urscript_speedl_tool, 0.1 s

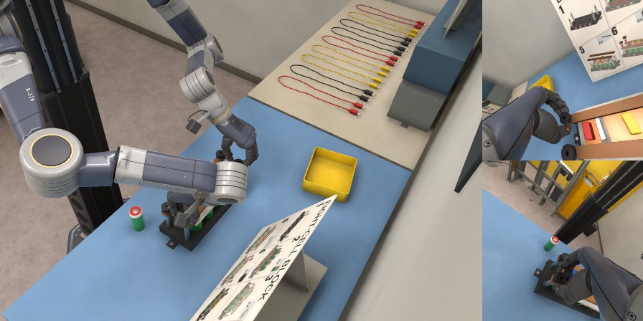R -90 776 535, 0 100 1, -77 0 63, 17, tips 15 30 124, 24 63 126, 6 62 125, -10 43 56, -22 42 51. L 32 775 718, 1 100 -1, -95 1 31, 18, tips 15 -29 124, 24 -62 125, 6 -62 126, -10 -43 56, -22 -42 51. Base. Camera 889, 4 73 68, 100 -5 0

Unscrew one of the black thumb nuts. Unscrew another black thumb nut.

speedl(in_tool([0.005, -0.005, 0.001, 0.05, 0.03, -2.03]), a=5) # right
rq_move(249) # right
set_thumb([0.001, 0.019, 0.001]) # right
set_index([0.000, -0.010, 0.000]) # right
set_middle([0.000, -0.011, 0.001]) # right
set_ring([0.000, 0.000, 0.000]) # right
set_little([0.000, 0.000, 0.000]) # right
speedl(in_tool([0.005, -0.010, -0.001, 0.01, -0.01, -2.07]), a=5) # left
rq_move(247) # left
set_thumb([0.000, 0.000, 0.000]) # left
set_index([0.000, 0.000, 0.000]) # left
set_middle([0.000, 0.000, 0.000]) # left
set_ring([0.000, 0.000, 0.000]) # left
set_little([0.000, 0.000, 0.000]) # left
set_base([0.000, 0.000, 0.00])
